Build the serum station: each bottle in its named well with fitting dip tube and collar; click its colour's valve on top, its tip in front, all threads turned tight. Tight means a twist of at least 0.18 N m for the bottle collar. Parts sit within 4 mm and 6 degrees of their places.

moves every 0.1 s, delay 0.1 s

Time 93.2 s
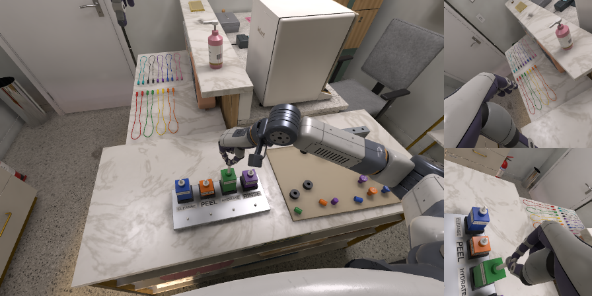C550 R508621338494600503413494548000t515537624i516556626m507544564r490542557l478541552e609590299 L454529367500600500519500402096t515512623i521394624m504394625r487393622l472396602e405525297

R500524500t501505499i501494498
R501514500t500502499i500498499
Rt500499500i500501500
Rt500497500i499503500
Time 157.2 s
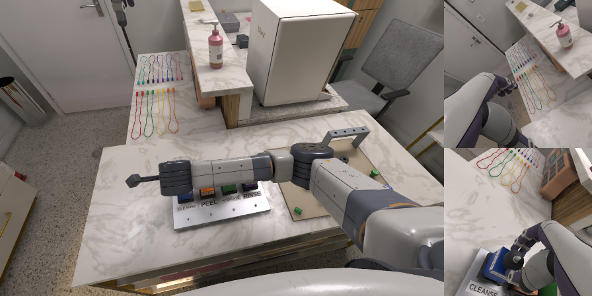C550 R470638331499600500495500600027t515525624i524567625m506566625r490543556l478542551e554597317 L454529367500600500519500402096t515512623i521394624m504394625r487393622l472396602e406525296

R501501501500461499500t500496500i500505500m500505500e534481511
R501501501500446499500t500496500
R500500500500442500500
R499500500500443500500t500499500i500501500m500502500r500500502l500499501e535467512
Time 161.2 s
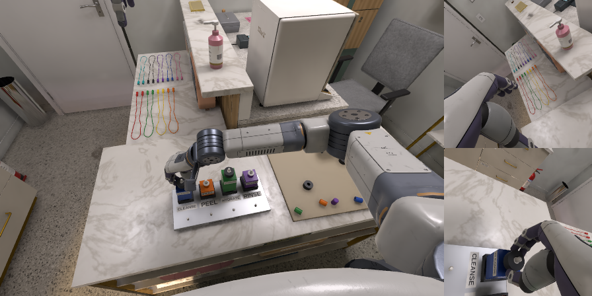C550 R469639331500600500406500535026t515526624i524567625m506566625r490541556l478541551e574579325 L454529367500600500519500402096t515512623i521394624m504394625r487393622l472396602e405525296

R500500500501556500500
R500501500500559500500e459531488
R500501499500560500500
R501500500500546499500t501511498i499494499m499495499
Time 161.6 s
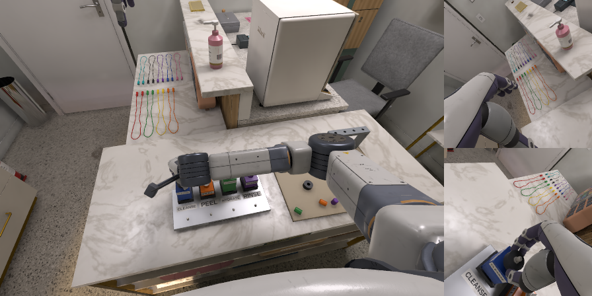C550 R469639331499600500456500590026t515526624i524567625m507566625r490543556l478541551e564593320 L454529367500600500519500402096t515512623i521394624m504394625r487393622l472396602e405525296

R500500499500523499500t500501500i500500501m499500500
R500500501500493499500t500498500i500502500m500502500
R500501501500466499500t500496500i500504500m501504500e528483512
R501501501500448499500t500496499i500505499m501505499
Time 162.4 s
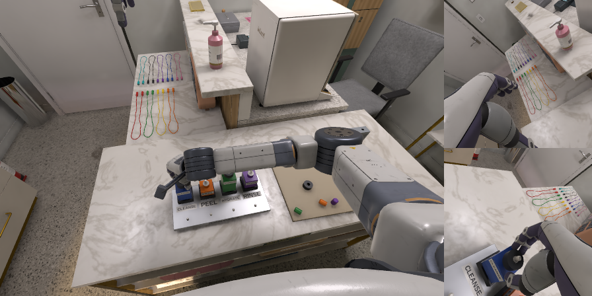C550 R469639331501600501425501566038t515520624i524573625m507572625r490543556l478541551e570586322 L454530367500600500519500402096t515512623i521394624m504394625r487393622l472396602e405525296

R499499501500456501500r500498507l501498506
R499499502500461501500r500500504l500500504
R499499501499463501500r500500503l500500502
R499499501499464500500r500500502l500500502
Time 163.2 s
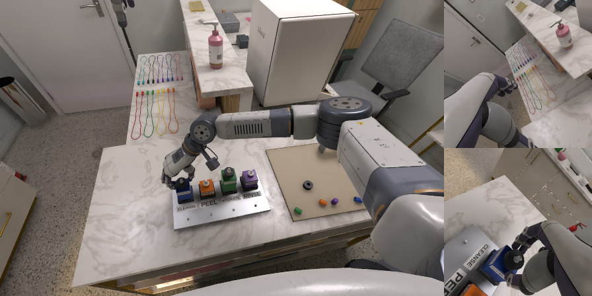C550 R469639331500600500414500449038t515520624i524573625m507573625r490540565l478540558e564576328 L454530367500600500519500402096t515512623i521394624m504394625r487393622l472396602e405525296

R499500499500442500500
R499500498500441500500l500500501
R499499499501441500500e441490496
R500500500501445499500t500504500i500496500m500495500
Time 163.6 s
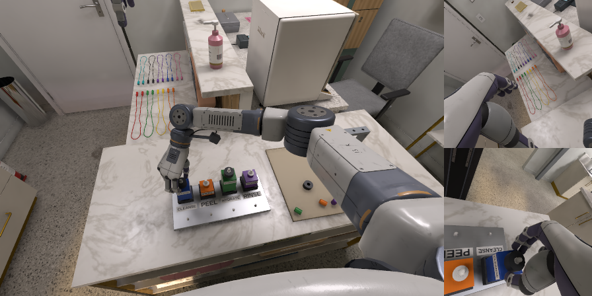C550 R469639330500600500467500406038t515520624i524573625m507573625r490540566l479539559e548576327 L454529367500600500519500402096t515512623i521394624m504394625r487393622l472396602e405525296

R500500500501461499500t500505500
R501500500501482499500i500495500m500495500
R502500502501495499500t500504500i500495500m500495500
Rt500499500i499500500m500495500
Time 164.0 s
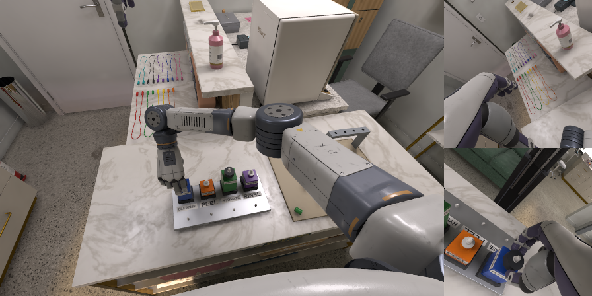C550 R469639330500600500521500402030t515524624i524569625m507568625r490540566l479539559e533574325 L454530367500600500519500402096t515512623i521394624m504394625r487393622l472396602e405525297

Rt500501500i500499500m499500500
Rt501509498i499497499m499498499r500500499l500500499
R499500500500503500500t501517496i499493498m500495497r500500497l500500497
R499500500500521500500t501518495i499492498m500493497l501500497e519503504
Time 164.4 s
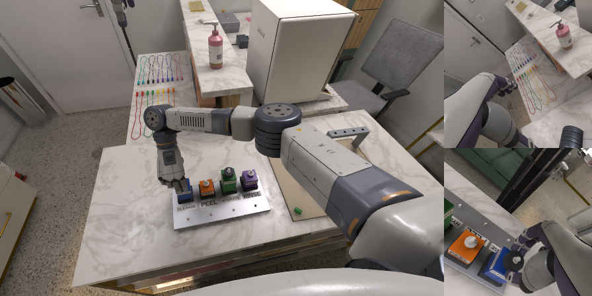C550 R469639330500600500522500402028t515525624i524568625m506566625r490540566l479539559e532574325 L454530367500600500519500402096t515512623i521394624m504394625r487393622l472396602e405525296

R500501501500543500500t502521494i499489497m500491496r500500497
R501500502500556500500t503523493i499487497m499489496r500500497l501501498e555507508
R502500501500559501500t504526491i498486496m499487495l500500498
R501500501500559501500t504530489i497485495m499486494r500500497l500500498
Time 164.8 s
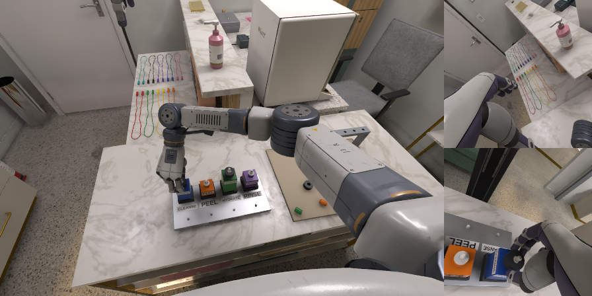C550 R469639331501600500473501404026t514526624i524568625m506566625r490540562l479540556e545576327 L454529367500600500519500402096t515512623i521394624m504394625r487393622l472396602e405525296

R500500501500559501500t505533487i497483495m500485494r500500497l500500498e554497500
R500500501500553501500l500501498
R501500501501546501500r500501497l500501498
R501500500501541500500l500501498e523495498
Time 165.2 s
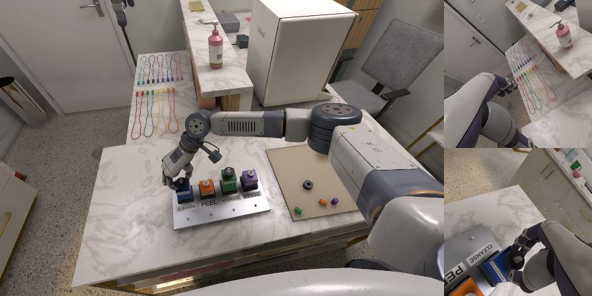C550 R469639331501600500412501453025t514527624i524568625m506566625r490540559l479540553e566575328 L454529367500600500519500402096t515512623i521394624m504394625r487393622l472396602e405525296

R501500500500540500500
R500500499499539501500i497482494r499501499l500501499
R500500500500538501500
R501500500500542500500
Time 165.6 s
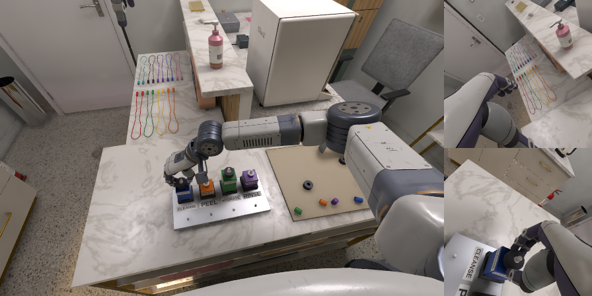C550 R469639331500600500400500507025t515527624i524568625m506566625r490541557l478541551e574574326 L454529367500600500519500402096t515512623i521394624m504394625r487393622l472396602e405525296

R501500501500546500500r500502499
R500500501500551500500
R500500501501556499500
R500500500501558499500
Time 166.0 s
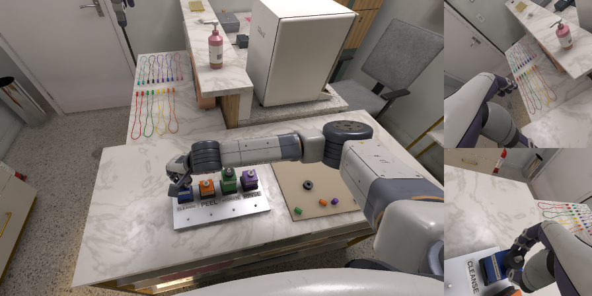C550 R469639331500600499424500565025t515527624i524568625m506566625r490543556l478542551e572586322 L454529367500600500519500402096t515512623i521394624m504394625r487393622l472396602e405525296

R500500499500560499500e451528487
R500500499500547499500t502517495i499491498m500492497
Rt501500500i500499500m500499500
R501501500501493499500t500498500i500502500m500502500
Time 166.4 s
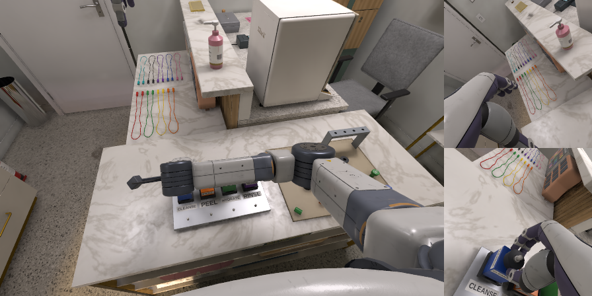C550 R470639331499600500495500600025t515527624i524568625m506566625r490543556l478542551e554598317 L454530367500600500519500402096t515512623i521394624m504394625r487393622l472396602e405525296

R501501501500466499500t500497500i500504500m500504500
R501501501500449499500t500493500i500508500m500508500r500499502l500499501e542475514
R500500501500443500500i500506500m500508500r500498505l500500503
R499500500499442500500t500496500i499502500m500505500r500499504l500499503
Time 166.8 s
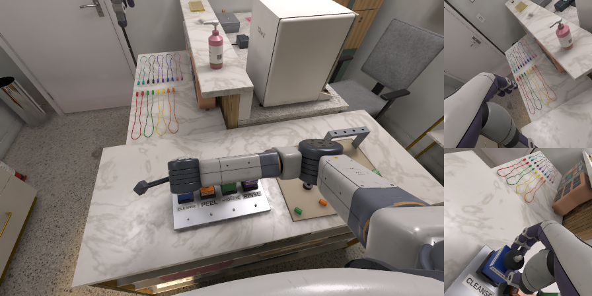C550 R469640331501600501448500585037t515521624i524574626m506572625r490543557l478541552e567589321 L454529367500600500519500402096t515512623i521394624m504394625r487393622l472396602e405525296

R499500499499444500500m500501500r500498506l501498506e525463513
R499500500499448501500t500501500r500499505e513455516
R499499501499455501500l500500503
R499499502499461501500r500500502l500500502
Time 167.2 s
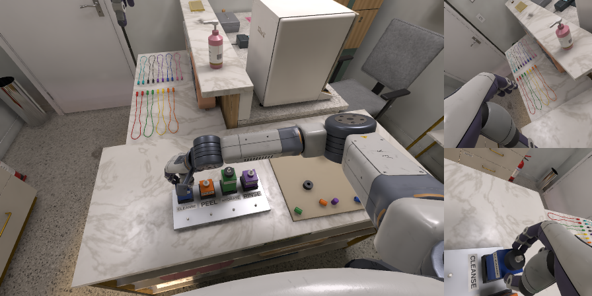C550 R469640331501600500404501526041t515519624i523575625m506575625r490540564l479539558e573574327 L454529367500600500519500402096t515512623i521394624m504394625r487393622l472396602e405525296

R499499501500464501500r500500502
R499500501500464501500
R499499500500464500500
R499500499499461500500e481522496
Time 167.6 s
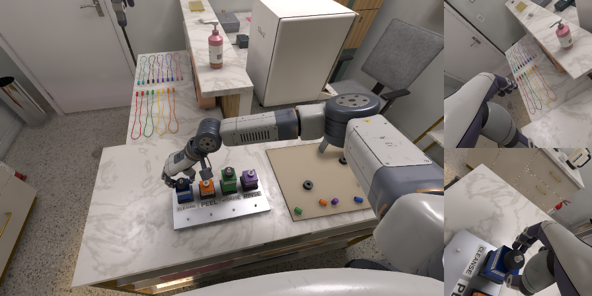C550 R469640331501600501402501481040t515519624i523574625m506575625r490540566l478539559e570570328 L454529367500600500519500402096t515512623i521394624m504394625r487393622l472396602e405525296

R499500499499454500500e471525495
R500501498499451500500t500505500i500495500m500495500
R500499499500467501500
R500500500500486500500i500495500m500495500
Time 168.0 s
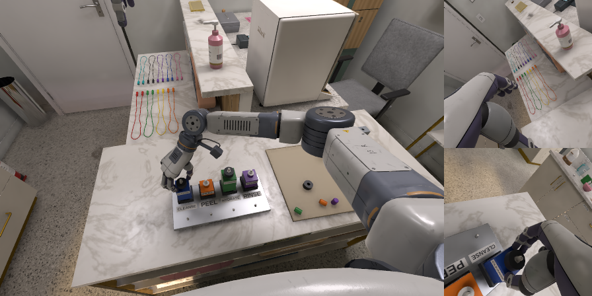C550 R469640330500600500436500423036t515521624i523572626m506572625r490541566l478539559e557578327 L454529367500600500519500402096t515512623i521394624m504394625r487393622l472396602e405525296

R501500501501497500500t500504500i500495500m500495500
R500500500i500495500m500495500
Rt500499500i500499500m500495500
Rt501508499i500496499m500497499r500500499
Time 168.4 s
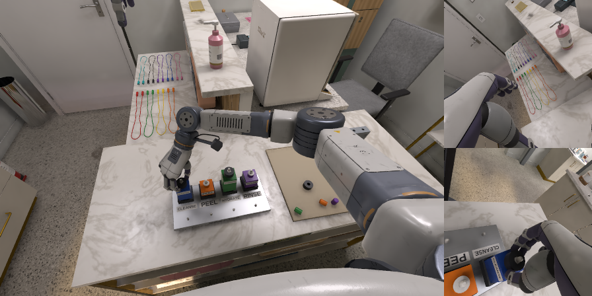C550 R469640331500600500440500420029t515523625i524568626m506567626r490541566l478539559e556578327 L454529367500600500519500402096t515512623i521394624m504394625r487393622l472396602e405525297

Rt502522494i499490497m500492496r500500497l501500498
Rt503532489i498485495m500488494
R501500500500502500500t502525492i498488496m500490496r500500497l501501497
R501500500500517500500t502525492i498486496m499489496r500500497
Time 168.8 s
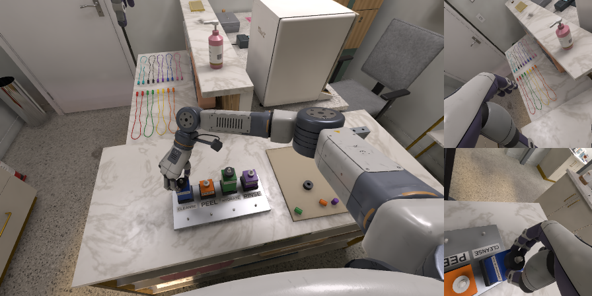C550 R469640331500600500440500420026t515526624i524567625m506566625r490540564l479540557e557578327 L454529367500600500519500402096t515512623i521394624m504394625r487393622l472396602e405525296

R500500501500537500500l500500498
R501500501500547500500r500500497l500500498e537494499
R501500500500545500500t503526491i498485496m500488495l500500498
R500500500500542501500t504531489i498483495m500485494r500501497l500501498e525500496
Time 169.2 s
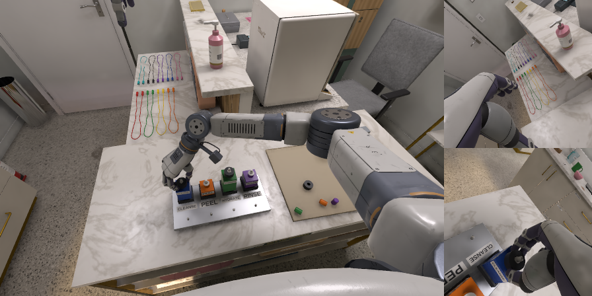C550 R469640331501600501413501451026t515526624i524567625m506566625r490540561l479540555e566577327 L454529367500600500519500402096t515512623i521394624m504394625r487393622l472396602e405525296

R500501500500541501500t504534487i498481494m500484494r500501497l500501498e521521488
R500500500499542500500t504534486m499484493l500501498e515541479
R501500500500546500500r500501498l500501498e506552473
R501501501500551500500t505534486
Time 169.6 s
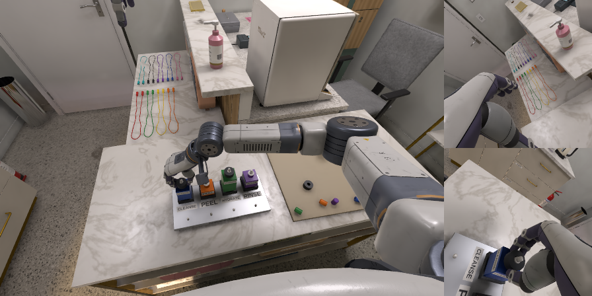C550 R469640330500600500401500515025t514526624i525566625m506566625r490541557l478541552e575590319 L454529367500600500519500402096t515512623i521394624m504394625r487393622l472396602e405525296

R501500501501541500500
R500500501501521500500r499501499
Rt507530489i496483494m501486494
Rt508532488i496482494m500485494
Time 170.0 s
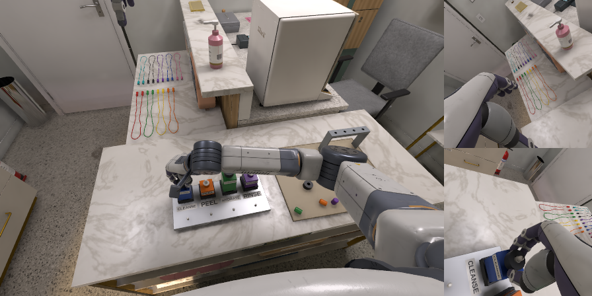C550 R469640331499600500418499557024t512527624i525566626m505566625r490542556l478542551e573597315 L454529367500600500519500402096t515512623i521394624m504394625r487393622l472396602e405525297

Rt509533486i496481493m500484493
hold
R500500501500504499500
R500500500500516499500
